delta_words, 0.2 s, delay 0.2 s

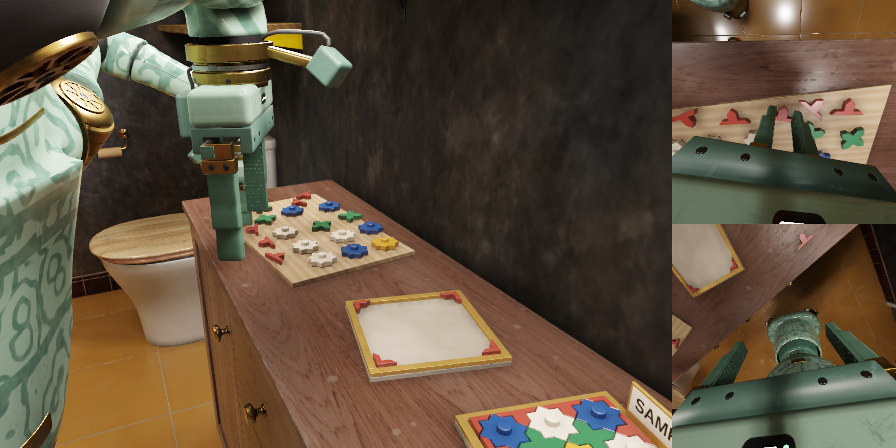R -86 169 457, 0 100 0, -4 0 -100, 110. L -187 366 1008, -1 100 0, -16 -1 99, 23. Base. Camera 1169, -1 36 93, 100 3 0

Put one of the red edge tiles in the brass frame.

R right 0 L left 1 down 19 B500500500
